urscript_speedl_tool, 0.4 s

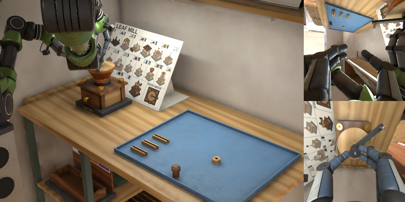R -224 644 1783, -2 100 -3, -60 -4 -80, 20, tips 0 -19 145, 12 18 147, -12 18 146. L -295 588 1654, 85 41 -32, 37 -6 93, 33, tips 0 26 146, 12 -25 146, -12 -25 146. Base. Camera 880, -1 44 90, 100 3 0

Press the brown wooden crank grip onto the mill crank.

speedl(in_tool([-0.001, 0.001, 0.001, 0.01, -0.07, 1.52]), a=5) # right
rq_move(249) # right
set_thumb([0.000, 0.017, -0.009]) # right
set_index([0.000, -0.015, -0.005]) # right
set_middle([0.000, -0.014, -0.005]) # right
speedl(in_tool([0.000, 0.000, 0.000, 0.00, 0.00, 0.00]), a=5) # left
rq_move(187) # left
set_thumb([0.000, 0.000, 0.000]) # left
set_index([0.000, 0.000, 0.000]) # left
set_middle([0.000, 0.000, 0.000]) # left
set_base([0.000, 0.000, 0.000])
